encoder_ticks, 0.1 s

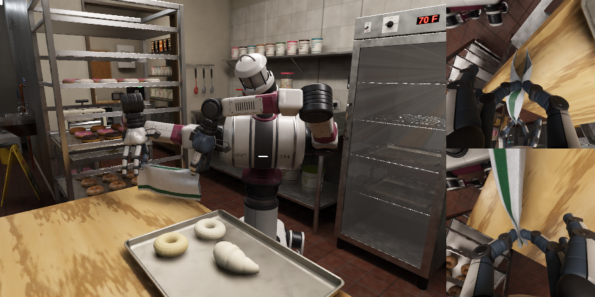R joints 106 105 126 128 -64 -110 37, 338 -447 1020, 3 9 -100, 99 -11 2, 0, tips 0 -12 143, 23 78 145, 0 6 144, -23 78 145. L joints 141 -10 90 94 120 65 96, 362 -238 1021, -5 -31 -95, 99 -12 -1, 0, tips 0 12 144, 23 -77 146, 0 -6 144, -23 -77 145. Torso joints 112. Camera 1336 -10 1350, -96 -13 -24, -13 99 0
3253,3245,3476,3510,1325,792,2463,0,0,-12,143,23,78,145,0,6,144,-23,78,145,3651,1930,3077,3116,3410,2783,3139,0,0,12,144,23,-77,146,0,-6,144,-23,-77,145,112

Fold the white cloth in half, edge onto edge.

3236,3238,3440,3508,1277,825,2447,0,0,7,133,23,78,145,0,-21,127,-23,78,145,3625,1925,3050,3107,3387,2759,3129,0,0,4,140,23,-77,146,0,4,139,-23,-78,145,112
